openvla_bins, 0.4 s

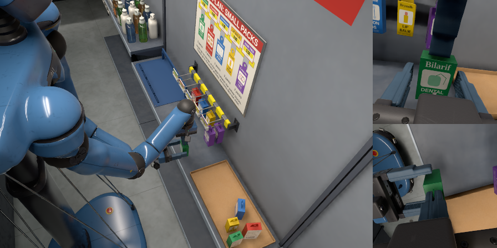R -8 81 1325, -4 65 76, 96 -18 21, 2. L -20 114 1359, 96 -19 20, 27 74 -62, 67. Base. Camera 1988, 4 -65 -76

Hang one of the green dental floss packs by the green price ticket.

128 128 128 128 128 128 0 132 127 129 128 128 128 183 128 128 128
